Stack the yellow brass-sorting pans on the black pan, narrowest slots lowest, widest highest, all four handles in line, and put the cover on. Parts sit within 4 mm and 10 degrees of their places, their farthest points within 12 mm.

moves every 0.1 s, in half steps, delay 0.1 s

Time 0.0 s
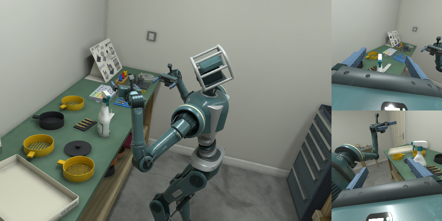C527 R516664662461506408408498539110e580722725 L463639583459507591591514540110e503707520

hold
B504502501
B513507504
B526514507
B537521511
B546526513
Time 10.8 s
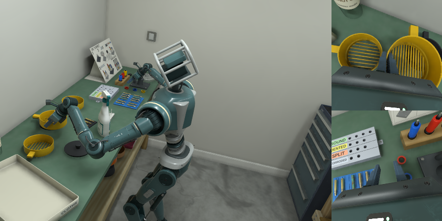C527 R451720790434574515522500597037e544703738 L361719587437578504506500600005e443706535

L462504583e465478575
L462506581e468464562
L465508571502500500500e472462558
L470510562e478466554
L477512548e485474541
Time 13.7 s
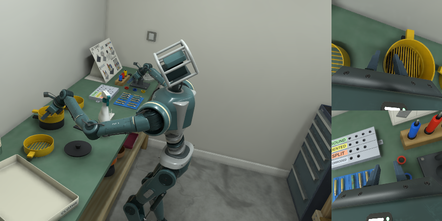C527 R451720790434574515522500598037e545703738 L349719611438578503506501600037e433694556

L523436454500482504500
L533464429500480504500
L540494417500482504500
L540516413500482504500
L539532421500482502500
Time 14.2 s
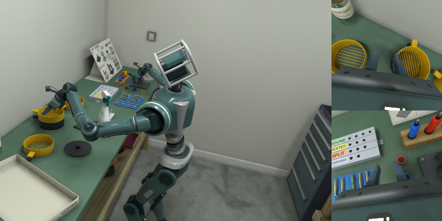C527 R451720790434574515522500598037e545703738 L356708597435576495492500600037e435693545

L533548431500482502500
R500500500 L525550450498486502500
L514544471498490502500
L505528490500494502500
hold
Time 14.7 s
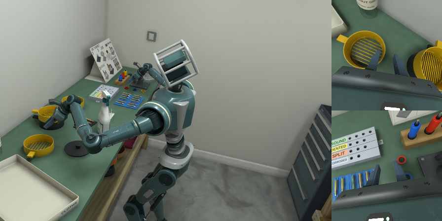C527 R451720790434574515522500598037e545703738 L364719581434574485478500598037e442699531

hold
hold
hold
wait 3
L490518497
L479538493500498498500
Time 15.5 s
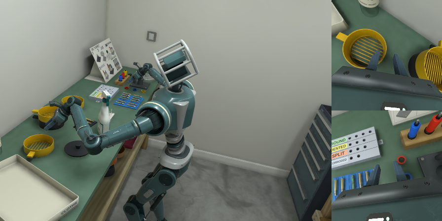C527 R451720790434574515522500598037e545703738 L363721581434574485477500597037e442700531

L473552492
L471554492
L471552492
L473548492498500500484
L480536495
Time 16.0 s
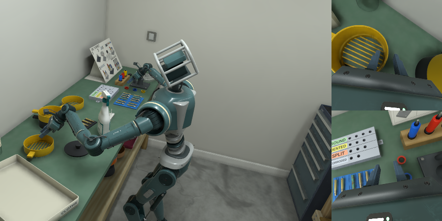C527 R451720790434574515522500598037e545703738 L356735579435574484476501597034e442703534

L488524497
L494512498
hold
hold
L500498500500500500479
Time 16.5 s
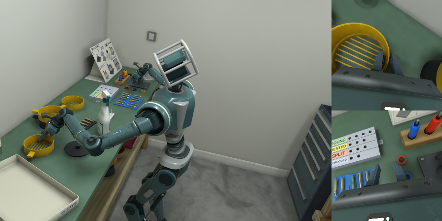C527 R451720790434574515522500598037e545703738 L354738579435574484477501597021e442704534

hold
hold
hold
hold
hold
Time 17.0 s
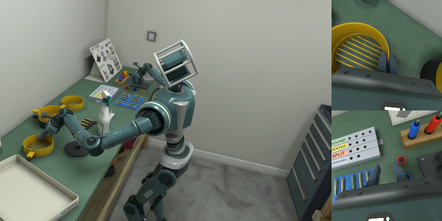C527 R451720790434574515522500598037e545703738 L354738579435574484476501597005e442704534

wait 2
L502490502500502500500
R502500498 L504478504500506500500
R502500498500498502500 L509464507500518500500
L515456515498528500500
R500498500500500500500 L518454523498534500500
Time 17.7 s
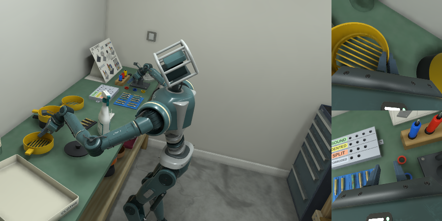C527 R452720789434573514521500598037e545703738 L355733580434574490485500599006e442703532

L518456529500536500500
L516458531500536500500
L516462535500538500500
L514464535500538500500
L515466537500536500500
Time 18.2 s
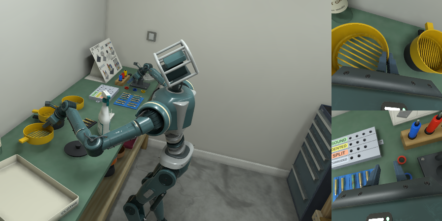C527 R452720789434574515522500598037e545703738 L360721589435574515523500597005e443698526

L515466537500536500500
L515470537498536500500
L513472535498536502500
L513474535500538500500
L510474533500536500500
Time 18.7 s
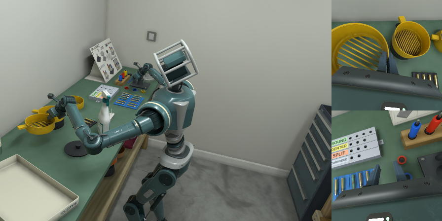C527 R451720789434573515522500598037e545703738 L364713599444574536555500584005e442695526

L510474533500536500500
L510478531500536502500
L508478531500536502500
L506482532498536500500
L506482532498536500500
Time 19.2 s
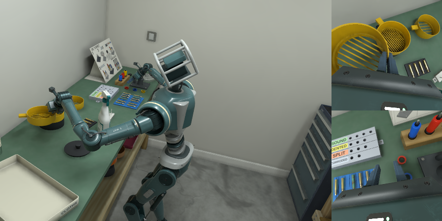C527 R451720789434573515522500598037e545703738 L366707608459574553579500561005e439693530

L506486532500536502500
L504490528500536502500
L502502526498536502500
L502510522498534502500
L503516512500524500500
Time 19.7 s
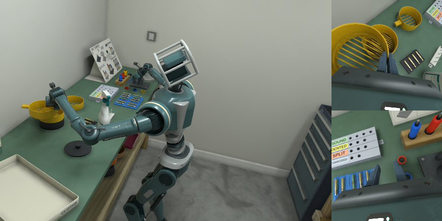C527 R451720789434574515522500598037e545703738 L367706616479574564595500531005e436691539

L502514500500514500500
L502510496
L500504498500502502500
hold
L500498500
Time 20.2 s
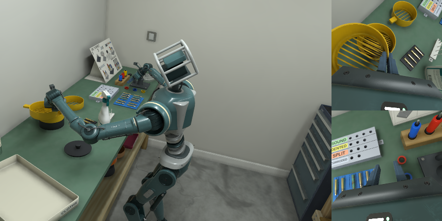C527 R451720789434574515522500598037e545703738 L367708616484574565597500524005e435691540

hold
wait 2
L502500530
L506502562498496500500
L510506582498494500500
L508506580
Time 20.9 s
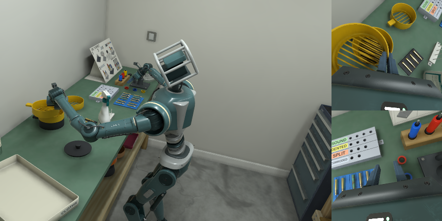C527 R451720790434574515522500598037e545703738 L368709627482574564596500527005e434691546

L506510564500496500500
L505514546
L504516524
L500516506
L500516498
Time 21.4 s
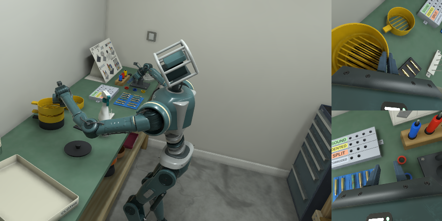C527 R451720789434574515522500598037e545703738 L369713637481575564596500528005e433692553

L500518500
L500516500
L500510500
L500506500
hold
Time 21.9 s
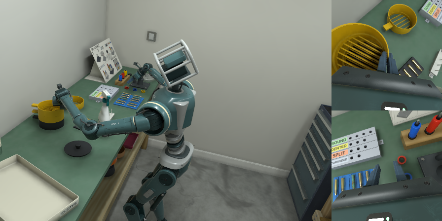C527 R452720789434573515522500598037e545703738 L369716637481574564596500528005e434694553

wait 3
L500502500500500500517
hold
hold
L500500500
L500494500500500500538
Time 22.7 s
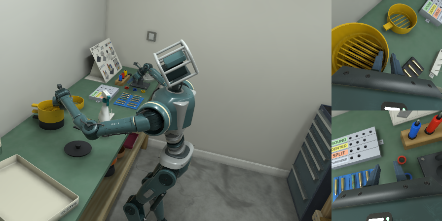C527 R452720789434574515522500598037e545703738 L369717637481574564596500528022e434694553

L500486498
L500468500
L500448500
L508434501500496500500
L522430502500490500500
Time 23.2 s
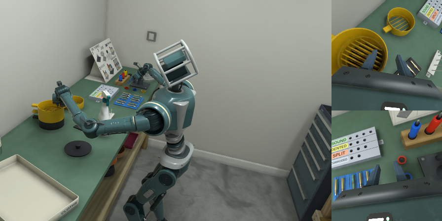C527 R451720789434573515522500598037e545703738 L370708637481574564596500529060e432689553

L540440503500488500500
L556456504500486500500
L559474506500488500500
L544488505500492500500
L526496502500496498500
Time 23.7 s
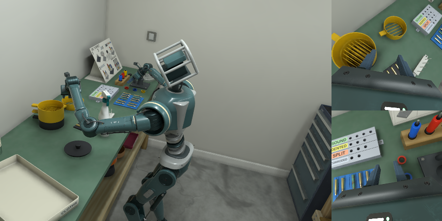C527 R452720789434573515522500598037e545703738 L382696638474574562592500539060e433688547

L510500501
hold
L500500502500500500500
hold
hold
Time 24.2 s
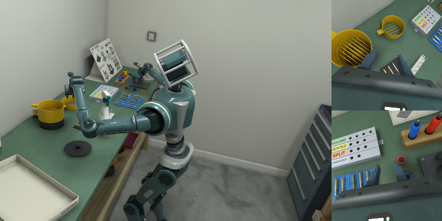C527 R451720789434573515522500598037e545703738 L384695639473575561591500541060e433688547

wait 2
B499499507
B499497519
L500500498 B500495532
B500494544
B499493556
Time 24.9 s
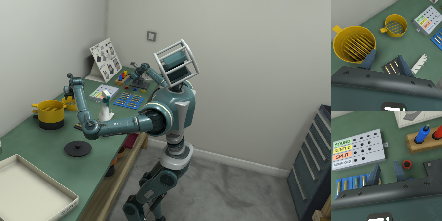C527 R440720784433573510515500599037e535703740 L383695629469575559589500547060e439688539

B499492564
B499490570
B500490574
B500490577
B499490576
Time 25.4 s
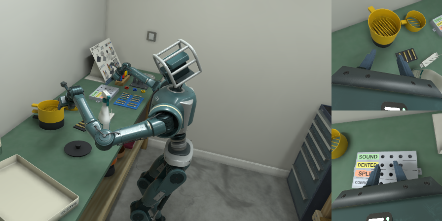C527 R401720758433574493490500599037e502703738 L385695593455574549574500567060e463688520

B499490571
B499491565
B500492557
B500494547
B500495536
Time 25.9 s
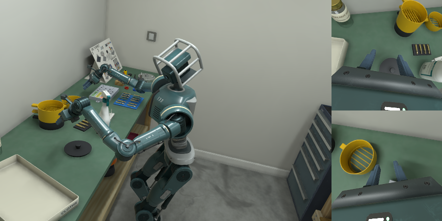C527 R373720727436574478468500595037e479703732 L394695563445574538557500582060e484688510

B499497523
hold
hold
hold
hold
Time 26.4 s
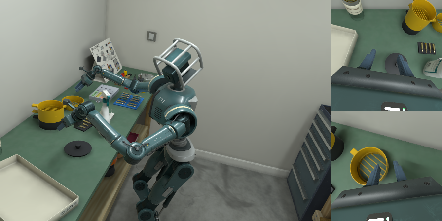C527 R366720715438574473461500592037e471703729 L399695553443574534551500586060e492688507

hold
R489516493
R479534487
R471546484
R471550486498500500500
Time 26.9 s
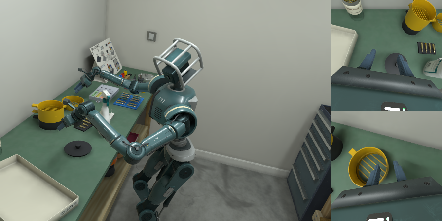C527 R364723714438574473461500592037e470704727 L399695553443575534551500586060e492688507

R473550486
R475546488500500500484
R481534491
R488524495
R494512498
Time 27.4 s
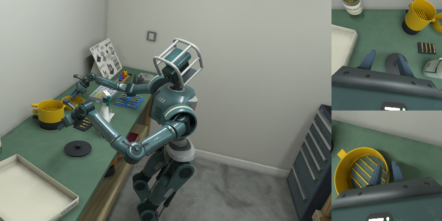C527 R356736711438573473460501592021e464707719 L399696553443575534551500586060e492688507

hold
hold
R500498500500500500479
hold
R500500500
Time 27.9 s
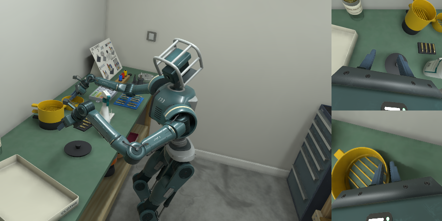C527 R356737710438573473461501592010e464707719 L399695553443575534551500586060e492688507

hold
hold
hold
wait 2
R502490500 L509510507500498500500
R504478502500504500500 L517522515500494500500
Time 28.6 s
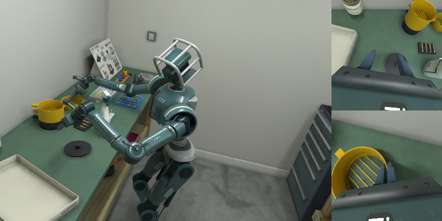C527 R356736710438574473461500592005e464707719 L399696554442575534550500587060e493688507

R508460501500516502500 L532538526500490500500
R516450499498528500500 L545552537500486500500
R522446492498534500500 L553562544500484500500
R525446484498534500500e515502513 L555566546500482500500
R526450476500534500500 L555564546500482498500
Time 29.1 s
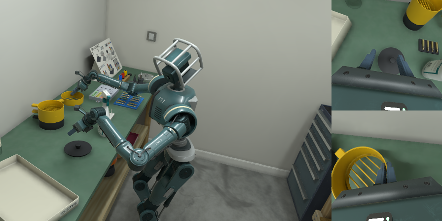C527 R360724709433573488483500599005e469706724 L411710564438575525538500592060e499696505

R526450472498536500500 L551558543500484498500
R528454468498536502500 L538544531500488500500
R527458462498536500500 L523528520500492500500
R527460458500536500500 L511514509
R529460456500536500500e472492476
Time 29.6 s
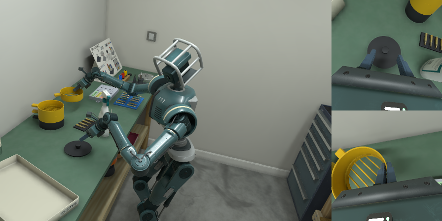C527 R368712700433573511517500599005e466706721 L420720571436575519529500596060e501702506

R531462452498534500500e471480480
R529464452498534500500e467470480 L500498500
R528464448498536500500e462464477
R528466446498534500500e460462471
R528468448498532500500e462462467
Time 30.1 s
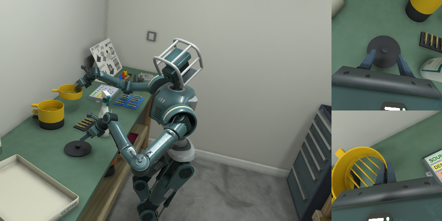C527 R376703687440574532547500588005e456698715 L420720571437575519529500596060e501702506

R527472450498532500500e463462462
R519478463500524500500e472470468
R512486475500514500500e482480479
R505492488498506500500
hold
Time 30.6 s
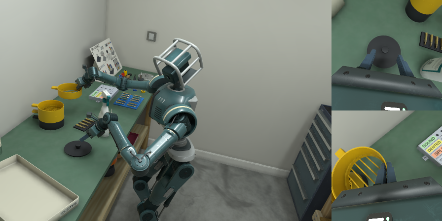C527 R381698678448574543563499578005e450692708 L420720571437575519529500596060e501702506

hold
R500500500500500502500
hold
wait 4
R498500500
hold
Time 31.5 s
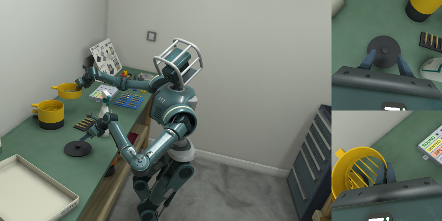C527 R380698678448574543563500578005e450692708 L420720571437575519529500596060e501702506

hold
hold
R488500479e489488485
R477500460e480476471
R470500444498500500500e475468462
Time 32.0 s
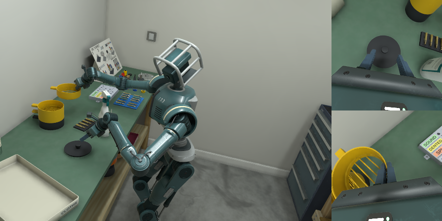C527 R378698674448574543563500577005e448689705 L420720571437575519529500596060e501702506

R465502436e473462452
R463502430e474462446
R463504430e476458442
R463506432e480458441
R466504438e484462441
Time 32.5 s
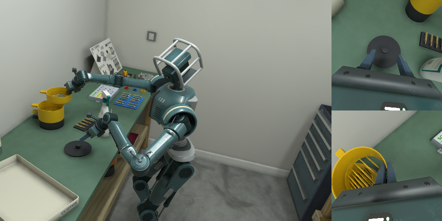C527 R368700656448574543564500577005e441679690 L420720571437575519529500596060e501702506

R470506446e488468445
R475506454498498500500e493474452
R482508467e495482462 Le500498500
R488510477e496490474
R495514488
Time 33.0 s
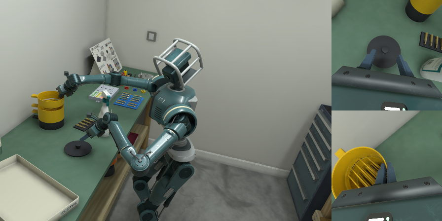C527 R362701646448575542563500577005e440673679 L420720571437575519529500596060e501702506

R498516496
R500516500
R500516502
R500514500
R500514500
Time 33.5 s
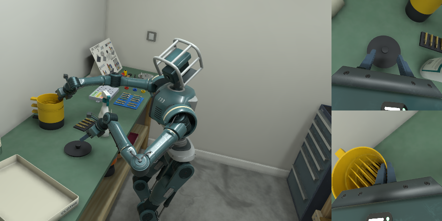C527 R362706645448574542563501578005e440675678 L420720571437575519529500596060e501702506

hold
hold
hold
hold
hold
R500500500
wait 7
R500500500500500500516
hold
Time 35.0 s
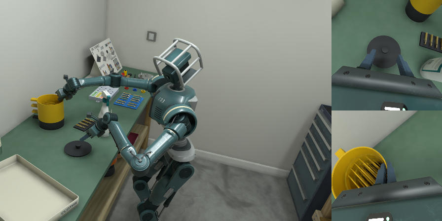C527 R362707645448575542563500578008e440675678 L420720571437575519529500596060e501702506

hold
hold
R500498500500500500529 L498504500
R500490500 L488520501
R500476500 L478538504
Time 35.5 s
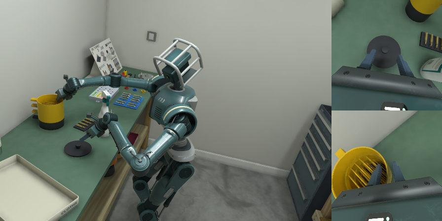C527 R362706645448575542563500578039e440674678 L419722571437575519529500596060e501703506

R500454500 L472548506
R502434506 L468554506500500498500
R515424519e504456522 L470552506
R531428538500502500500e507454548 L474546506500498500483
R546452557 L480534507
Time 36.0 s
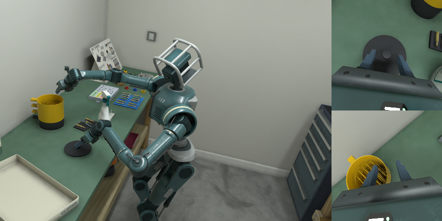C527 R365689649448574542563500577050e440665682 L411735573437576519529500596055e499708511

R557478570e519490593 L488522505500500500460
R562498578e529490604 L494512502500500500460
R561508576e535486598 L498504500500500500463
R561514574
R555516566
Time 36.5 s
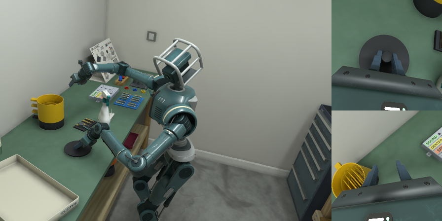C527 R381688668448574542563500577050e448663708 L409738573437576519529500596027e498709513

R540514549
R524510532
R511504513
hold
L500500500
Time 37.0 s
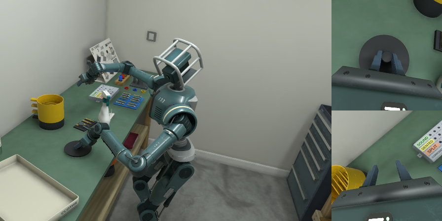C527 R387690676448574542563500577050e453664716 L409738573437576519529500596027e498709513

R500502500
L500498500
L500488500
L498470494500496500500
L492448476500486500500
L487432457500480502500
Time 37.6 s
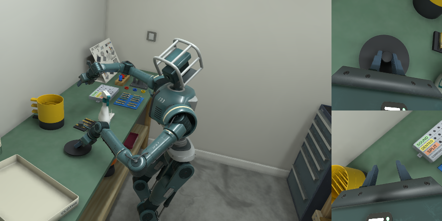C527 R387690676449575542564500577050e452664716 L409734572437576517526500597027e497707512

L482424441500476502500
L481426433500474500500
L479428431500472500500
L479430429500472500500
L477432425500474500500
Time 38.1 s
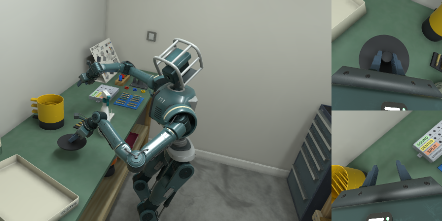C527 R387690676449575542564500577050e452665716 L405717558434575504506500600027e495700510

L477434425500474500500
L477432425500474502500
L479432427498474502500
L479436429498474500500
L481442433500476500500
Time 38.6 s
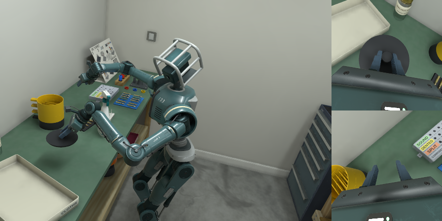C527 R387690676449575542564500577050e452664716 L398697536435575486479500598027e491687509

L487458451500482500500
L492474470500488500500
L495486486
L498496496
hold
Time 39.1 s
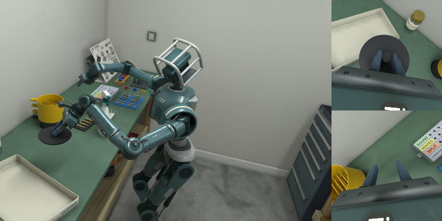C527 R387690676449575542564500577050e452664716 L396688526438575479467500594027e489683509

hold
B500500499
B500500492
B500500480
B500500466
B500500454
